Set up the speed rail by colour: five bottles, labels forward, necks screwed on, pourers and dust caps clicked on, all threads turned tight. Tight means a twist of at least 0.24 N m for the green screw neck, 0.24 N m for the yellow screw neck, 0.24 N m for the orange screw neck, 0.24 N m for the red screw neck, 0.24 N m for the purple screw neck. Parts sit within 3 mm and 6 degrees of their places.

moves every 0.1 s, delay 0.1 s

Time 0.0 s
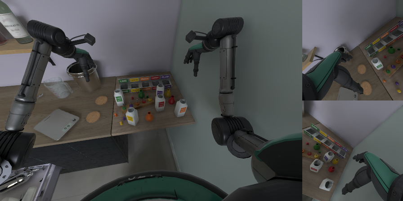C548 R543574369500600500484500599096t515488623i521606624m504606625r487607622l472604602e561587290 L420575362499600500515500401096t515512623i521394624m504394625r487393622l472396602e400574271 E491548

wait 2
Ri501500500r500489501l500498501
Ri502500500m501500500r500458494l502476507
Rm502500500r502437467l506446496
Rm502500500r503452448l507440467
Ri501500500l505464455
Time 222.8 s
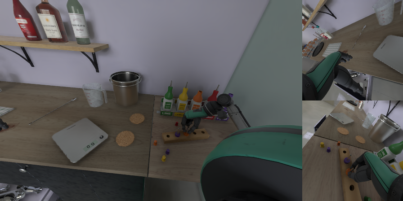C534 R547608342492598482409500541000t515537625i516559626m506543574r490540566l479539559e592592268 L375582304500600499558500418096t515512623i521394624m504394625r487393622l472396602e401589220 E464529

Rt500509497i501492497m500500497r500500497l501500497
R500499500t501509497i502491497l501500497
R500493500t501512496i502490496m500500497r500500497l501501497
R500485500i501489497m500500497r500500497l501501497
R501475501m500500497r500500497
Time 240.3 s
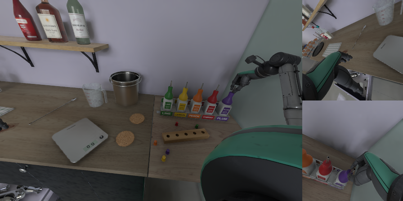C534 R615565384485599506517497599010t515530624i515563625m507545567r490540559l478540553e601565291 L375582304500600499558500418096t515512623i521394624m504394625r487393622l472396602e401589220 E464529

R487482493500502499500l501499505
R473490486499503498500m500499504r500501504
R461500479499504498500m500500502r500501504l500501503e501516486
R452505474498504498500m500500502l500500502
R449506472498505498500
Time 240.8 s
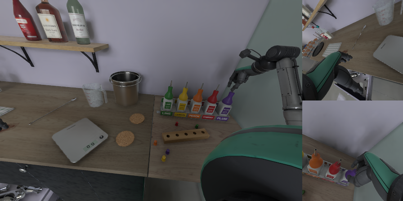C534 R600561376489599505522497597015t515525624i515568625m506543574r490541565l479539559e601570287 L376582304500600499558500418096t515512623i521394624m504394625r487393622l472396602e401589220 E464529

R448507472498505498500r500499501
R448512473498504498500
R451521475498504498500e499512486
R457531477498504498500
R468542482498505498500
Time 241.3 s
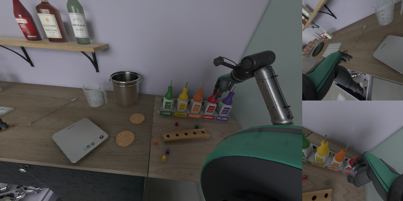C534 R575570363494600504530498595016t515525624i515569625m506543574r490540566l479539560e600577279 L376582304500600499558500418096t515512623i521394624m504394625r487393622l472396602e401589220 E464529

R478551488498505498500
R488557494498504498500
R495558498498504498500e498511475
R499556500498504498500e499507478
R500552500498504498500e499506483
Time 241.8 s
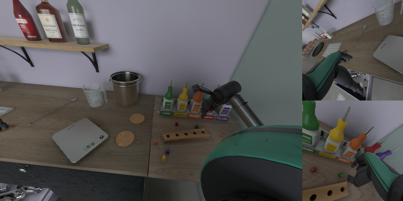C534 R569598359498600501538500592016t515525624i515569625m506543574r490540566l479539560e598585267 L375582304500600499557500418096t515512623i521394624m504394625r487393622l472396602e401589220 E464529

R500540500499503498500e498505489
R500526500500502499500e498504493
R500511500
hold
hold
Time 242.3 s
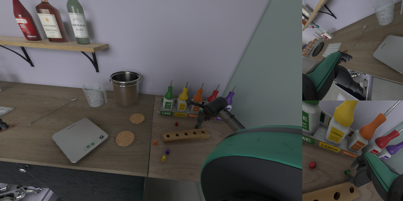C534 R569610359500600500541500591016t515525624i515569625m506543574r490540566l479539560e597586264 L375582304500600499558500418096t515512623i521394624m504394625r487393622l472396602e401589220 E464529

hold
R500503500
R499506500
R499510500
R500513500t500501500i500498500
R500512500t500503500i500496500
